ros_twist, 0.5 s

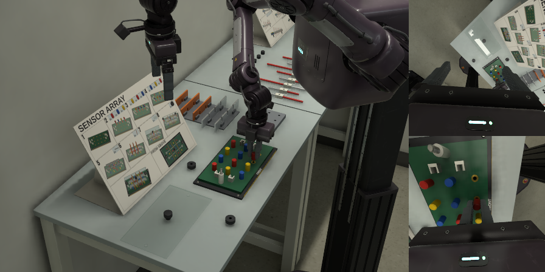R 167 -231 903, 0 0 -100, -71 71 0, 15. L 512 -12 1336, 0 0 -100, 0 -100 0, 110. Base. Camera 764 1111 1967, -25 -79 -56, -95 30 0

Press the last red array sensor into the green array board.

right_twist: {linear: {x: 0.001, y: 0.003, z: -0.015}, angular: {x: 0.00, y: 0.00, z: 0.00}}
right_gripper: {position: 0.000}
left_twist: {linear: {x: 0.000, y: 0.000, z: 0.000}, angular: {x: 0.00, y: 0.00, z: 0.00}}
left_gripper: {position: 0.110}
cmd_vel: {linear: {x: 0.000, y: 0.000}, angular: {z: 0.000}}
